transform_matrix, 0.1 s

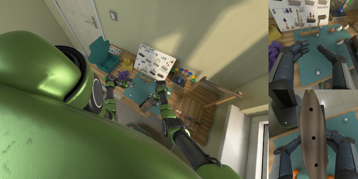R 416 73 889, -35 33 -88, 27 93 24, 49, tips 0 -32 145, 12 35 146, -12 32 147. L 481 310 960, 77 -27 -58, -34 -94 0, 21, tips 0 19 145, 12 -18 147, -12 -18 147. Base. Camera 87 36 1780, 37 24 -90, 55 -84 0
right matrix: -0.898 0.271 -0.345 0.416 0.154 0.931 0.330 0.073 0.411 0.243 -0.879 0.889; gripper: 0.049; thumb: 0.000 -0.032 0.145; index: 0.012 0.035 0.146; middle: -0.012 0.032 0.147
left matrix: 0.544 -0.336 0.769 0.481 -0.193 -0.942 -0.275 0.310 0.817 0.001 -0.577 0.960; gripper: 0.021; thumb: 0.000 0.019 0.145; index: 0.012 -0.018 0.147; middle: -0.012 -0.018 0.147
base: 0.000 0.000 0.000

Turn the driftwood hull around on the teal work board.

right matrix: -0.900 -0.056 -0.432 0.415 -0.146 0.973 0.178 0.074 0.410 0.223 -0.884 0.891; gripper: 0.034; thumb: 0.000 -0.006 0.136; index: 0.012 0.013 0.141; middle: -0.012 0.010 0.141
left matrix: 0.543 -0.336 0.769 0.481 -0.193 -0.942 -0.275 0.310 0.817 0.001 -0.577 0.960; thumb: 0.000 0.020 0.146; index: 0.012 -0.019 0.147; middle: -0.012 -0.019 0.147
